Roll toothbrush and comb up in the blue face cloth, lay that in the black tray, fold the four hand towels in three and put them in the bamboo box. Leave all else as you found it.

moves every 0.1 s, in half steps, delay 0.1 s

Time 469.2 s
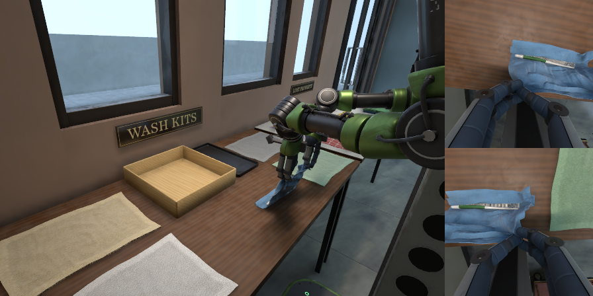C524 R584599454501600500563500578000t500495645i512504647m488504647e673523438 L556596423500600500563500578000t500504643i512498645m488502644e585523334

hold
hold
hold
hold
hold
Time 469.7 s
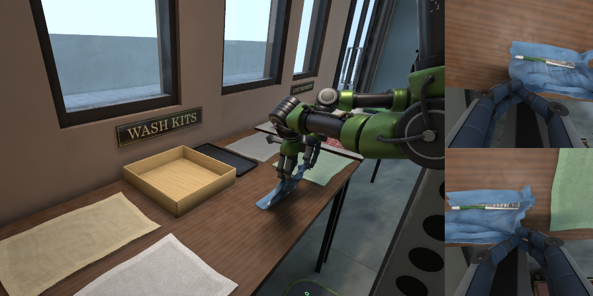C524 R584599454501600500563500578000t500495645i512504647m488504647e673523438 L556596423500600500563500578000t500504643i512498645m488502644e585523334

hold
R506504494 L505502496
R511508490 L510506492
R517512487501500503500 L516510489
R520512486 L517512487
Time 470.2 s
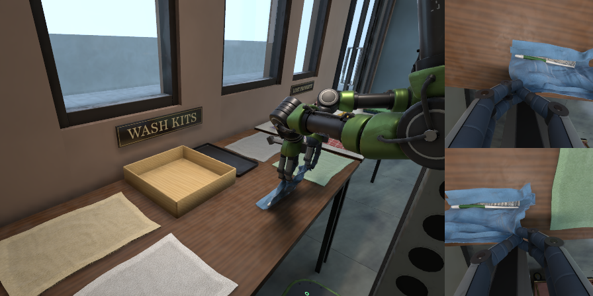C524 R586601453500600500563500578000t500495645i512504647m488504647e675522438 L558597422500600500563500578000t500504643i512498645m488502644e585523333

R522516483 L520514486
R523518481 L519514483
R525520482 L521516484501500498500
R526522480 L521518484
R525524482 L521518484
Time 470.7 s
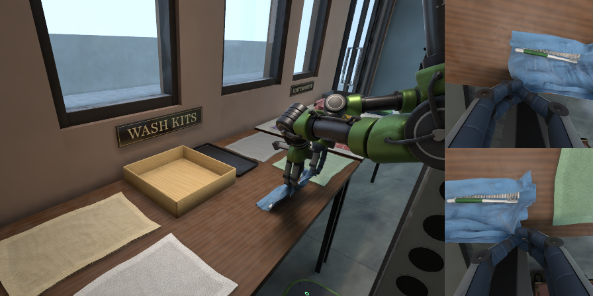C524 R591605449499600500563500578000t500495645i512504647m488504647e680520439 L562601418500600500563500578000t500504643i512498645m488502644e585521329

R525526482 L519520483
R524530484 L518520485
R524532484 L515522486
R521534484 L516520489
R520534486 L514520488
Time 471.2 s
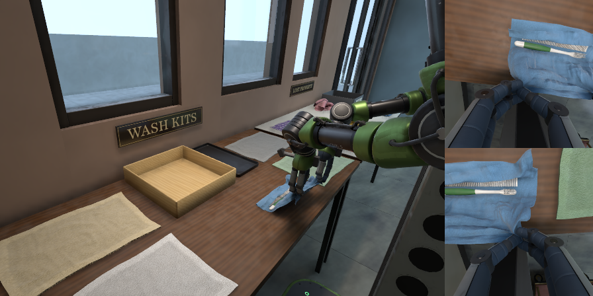C524 R596610446499600500563500578000t500495645i512504647m488504647e683519440 L566605415500600500563500578000t500504643i512498645m488502644e584520326

R518534490 L514520488
R517534491 L513522489
R514534492 L512522491
R511534493 L510522492
R510534494 L509520493
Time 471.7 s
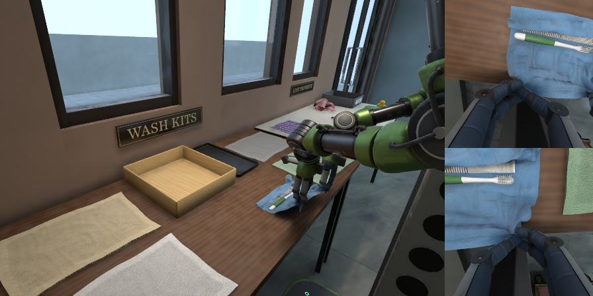C524 R599618443499600500563500578000t500495645i512504647m488504647e684518442 L569610413500600500563500578000t500504643i512498645m488502644e582519324

R509532496 L506518494
R508530498 L506516494
R507526497 L506516494
R507524497 L506514494
R505520499 L505512496
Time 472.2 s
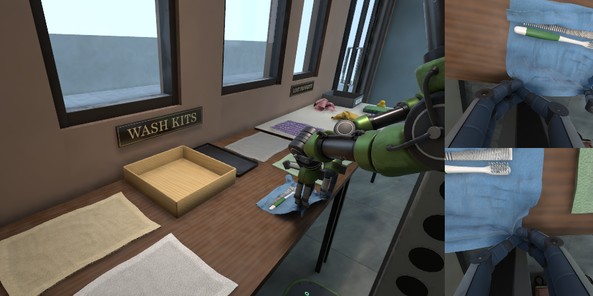C524 R601625442499600500563500578000t500495645i512504647m488504647e682519444 L570614412500600500563500578000t500504643i512498645m488502644e580520324

R504514500
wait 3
Rt500525484i500481489m500481489
R500500500t500509493i500496495m500495495
Rt500489499i500512499m500513499
R500498500t500481500i500516500m500516500
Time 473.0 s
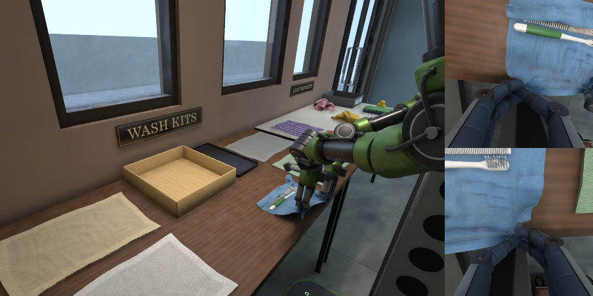C524 R602627442499600500563500578000t500495645i512505646m488504646e681520444 L571615412501600500563499578000t500504643i512498645m488502644e579520324

R500494500t500479502i500520502m500521502
R500492500t500486501i500513501m500513501 L500500500
Rt500496501i500506501m500506501
Ri500501500m500501500
Rm500499500
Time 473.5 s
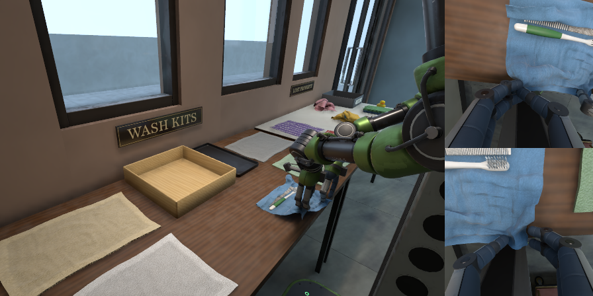C524 R602626442499600500563500578032t500474645i512524646m488524646e682520444 L571615411500600500563500578000t500504643i512498646m488502644e580520324

Ri500499500
hold
R499498502t500496500i500504500m500504500
R496492502498502499500t500487500i500513500m500513500
R492484505498504499500t500486500i500514500m500514500
R491478507498508496500i500511500m500511500
R489474507498510496500
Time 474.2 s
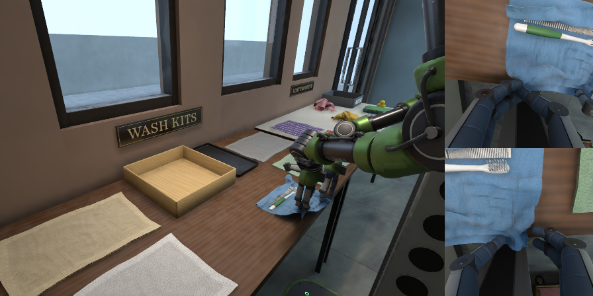C524 R601625443500600500563500577049t500466646i512532647m488532647e682520443 L571615412500600500563500578000t500504643i512498646m488502644e580520324

R485472510496512495500
R481472512496514495500
R475472515497516493500
R469474517496518491500
R462478521494522490500
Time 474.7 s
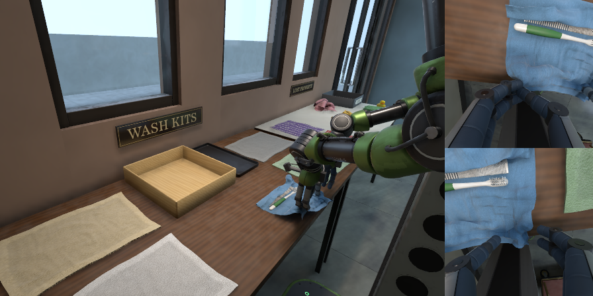C524 R598619445503600497570500571059t500461646i512538647m488537647e681520441 L571615412500600500563500578000t500504643i512498646m488502644e580520324

R457482526496526488500
R451486527496528488500
R449488528494528487500
R448490529494528487500
R449492530495528485500
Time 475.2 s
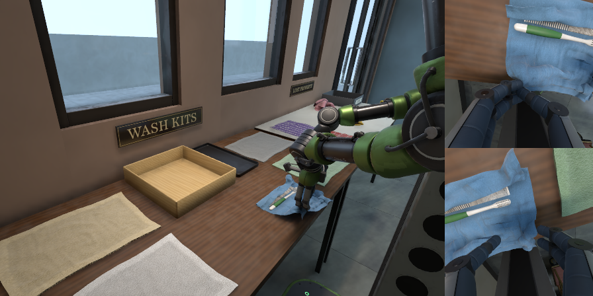C524 R588615450511599492582496557059t500461646i512538647m488537647e672524441 L571615412500600500563500578000t500504643i512498646m488502644e579520324

R449496530497526486500
R450498529496524488500
R456502527496522488500
R459504527497520489500
R460506525499518490500
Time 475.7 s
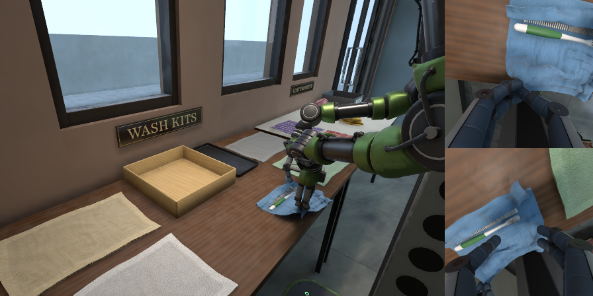C524 R578614456518597485591489540059t500461646i512538647m488537647e659528444 L571615412500600500563500578000t500504643i512498646m488502644e579520324

R461508523499518490500
R463510522497518489500
R468512523497518489500
R473516519499516490500
R479518516500512493500
